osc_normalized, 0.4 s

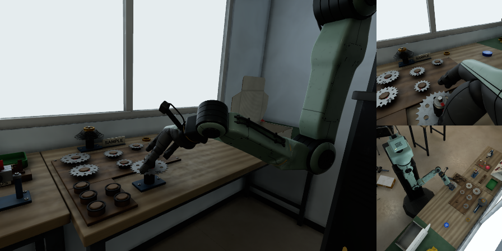R 265 448 86, 25 59 -76, 94 -33 5, 115, tips 20 -13 148, 30 121 150, 8 126 150, -14 48 80. Base. Camera -327 555 331, 91 -35 -23, -34 -94 6

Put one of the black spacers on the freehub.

[-0.114, 0.101, 0.252, 0.027, 0.015, -0.028, -1.00, 0.000, 0.000, 0.000, 0.000, 0.000, 0.000, 0.000, 0.000, 0.000, 0.000, 0.000, 0.000, 0.000, 0.000, 0.000]
